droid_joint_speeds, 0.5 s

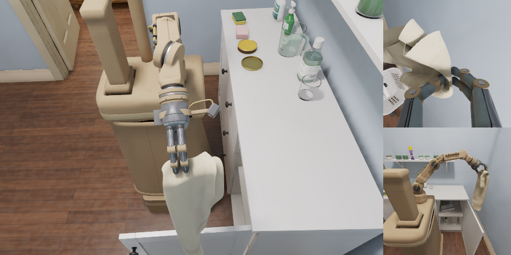R joints 83 34 48 -13 46 -5, 119 -548 1295, 9 -85 -52, -5 -52 85, 4, tips 0 -7 119, 10 11 123, -10 11 123. Torso joints 541. Camera 156 -805 1749, -3 61 -79, 100 -1 -4

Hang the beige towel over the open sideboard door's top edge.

[0.11, 0.27, -0.10, 0.15, -0.63, 0.09, 1.00, 0.000, 0.000, 0.000, 0.000, 0.000, 0.000, 0.000, 0.000, 0.000, 0.000]
